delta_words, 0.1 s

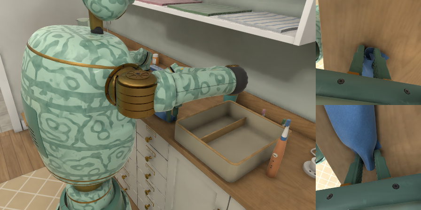R 80 584 917, 1 100 0, 82 -1 57, 23. L -57 584 1111, 0 100 0, 82 0 57, 17. Base. Camera 600, 2 49 87, 100 -3 0

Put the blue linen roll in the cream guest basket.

R right 0 open 25 L up 1 open 27 B500500500
